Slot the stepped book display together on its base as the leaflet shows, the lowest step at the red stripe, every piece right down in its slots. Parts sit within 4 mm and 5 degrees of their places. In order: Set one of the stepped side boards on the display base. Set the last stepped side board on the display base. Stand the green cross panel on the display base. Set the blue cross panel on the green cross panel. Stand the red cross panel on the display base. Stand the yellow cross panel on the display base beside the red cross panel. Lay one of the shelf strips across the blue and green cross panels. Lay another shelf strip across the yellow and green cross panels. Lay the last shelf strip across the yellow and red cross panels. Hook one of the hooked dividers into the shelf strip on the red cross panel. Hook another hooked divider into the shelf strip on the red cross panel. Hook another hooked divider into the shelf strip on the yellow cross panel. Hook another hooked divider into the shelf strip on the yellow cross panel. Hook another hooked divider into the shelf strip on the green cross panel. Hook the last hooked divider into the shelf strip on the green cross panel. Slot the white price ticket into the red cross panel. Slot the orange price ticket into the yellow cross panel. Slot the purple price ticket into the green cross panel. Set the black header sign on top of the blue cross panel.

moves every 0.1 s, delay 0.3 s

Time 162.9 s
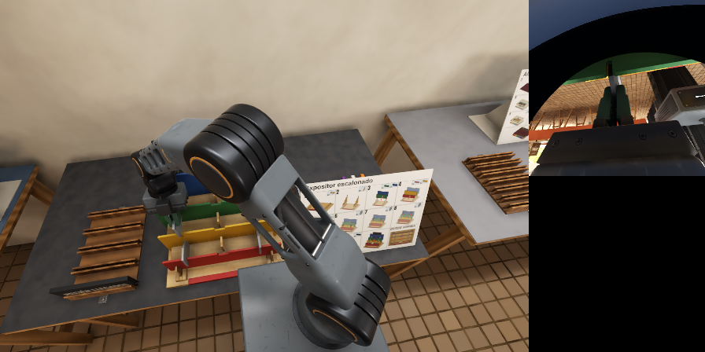C555 R440657321507594466599499516005e493558299

R500504502
R500506502
R500508501500500501500
R501510500
R501511500
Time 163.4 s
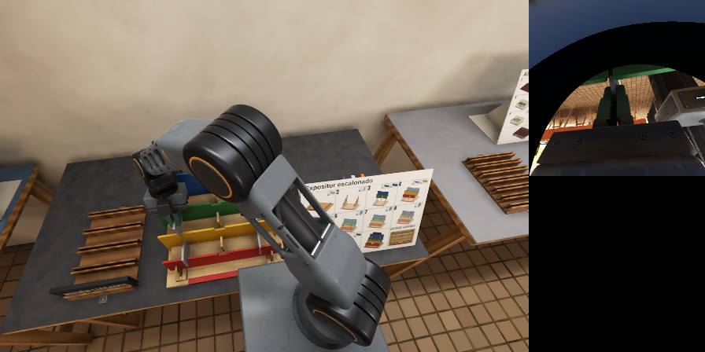C555 R440658322507594466599499516005e492559300

R500512500
R500513500
R500512500
R500509500
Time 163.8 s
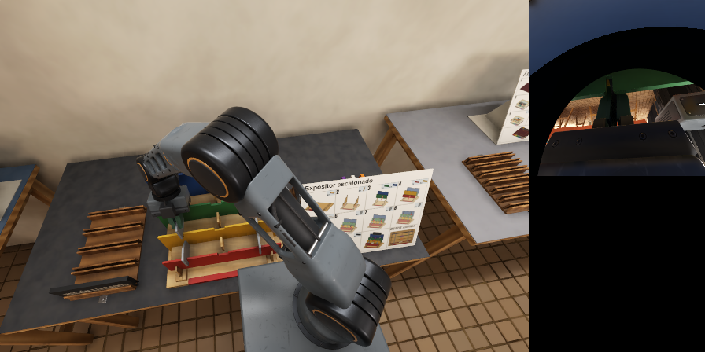C554 R440663322506594466599500516005e490561301

hold
hold
R500501500
hold
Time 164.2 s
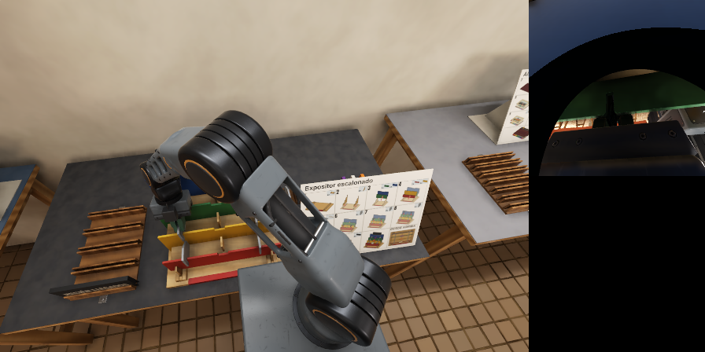C554 R440667322506594466599500516005e489563302

hold
R500501500500500500517
hold
hold
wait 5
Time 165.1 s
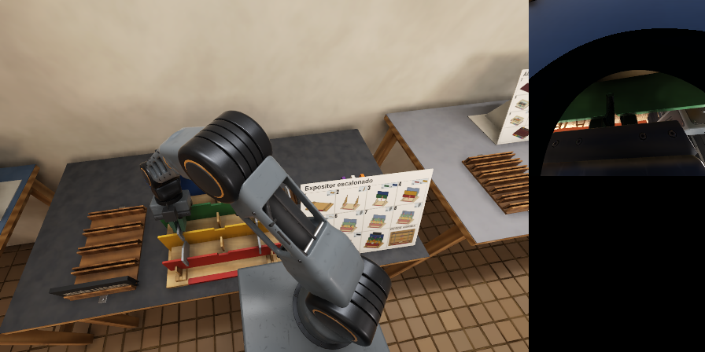C555 R440667322506594466599500516020e489563302

R501495500
R501486500
R501473500
R501461500
R506455504501500500500
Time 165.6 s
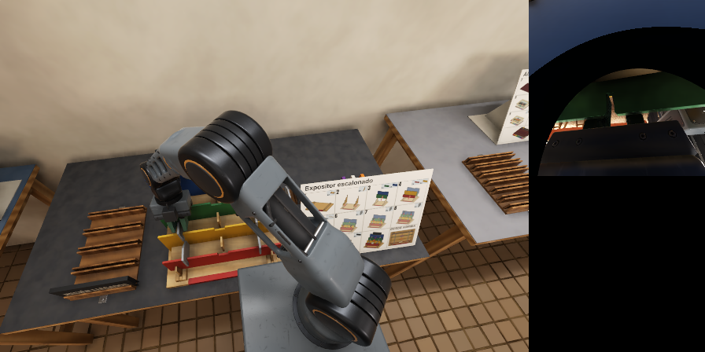C555 R441666322506594466599500516022e490562301

R515455509
R525461514502500500500
R533468520503500500500
R539475524503500500500
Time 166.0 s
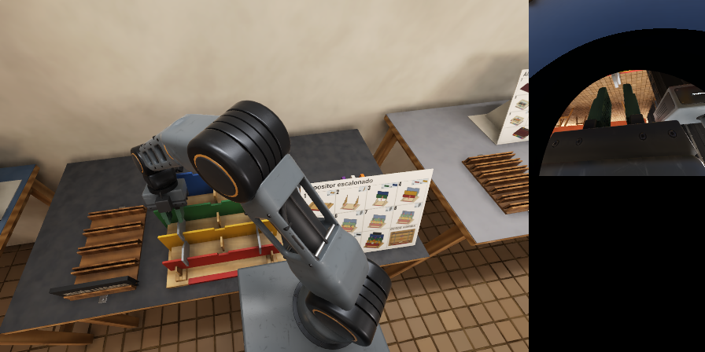C554 R442648323505594467599500516022e499553297

R542482526503500500500
R544488528504500500500
R545492528504500500500
R546495528504500500500
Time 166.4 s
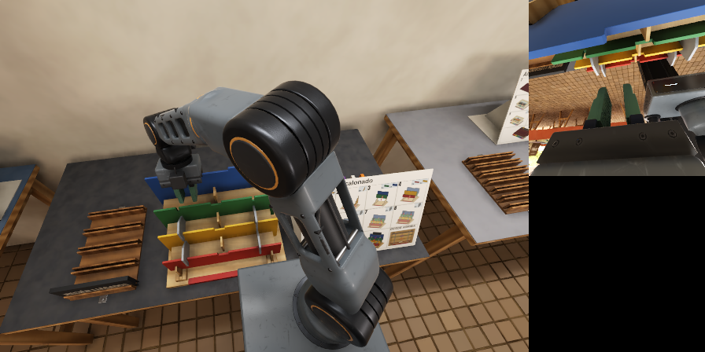C554 R457635332505596471599500516022e511546295

R546496529504500500500
R545497529504500500500
R546498529505499500500
R546499528505499500500
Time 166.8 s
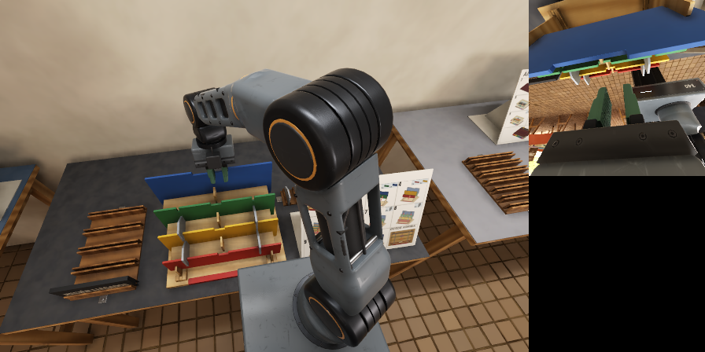C554 R478632344504597477599500516022e520543295

R546499529505500500500
R546501529504500500500
R545505529504500500500
R544512529504500500500
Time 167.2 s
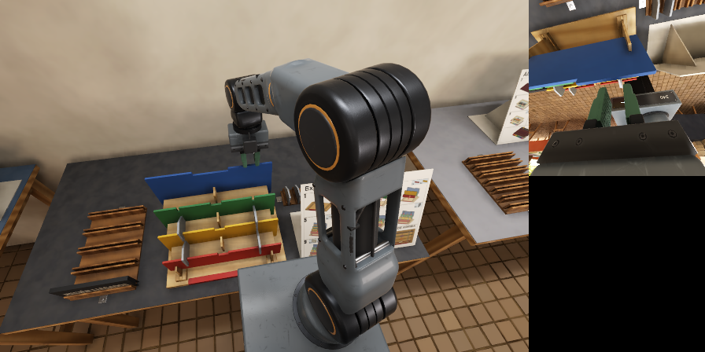C554 R498630356503599483599500516022e527542296

R543519527504500500500
R539527525504500500500
R534535522504500500500
R527543518503500500500
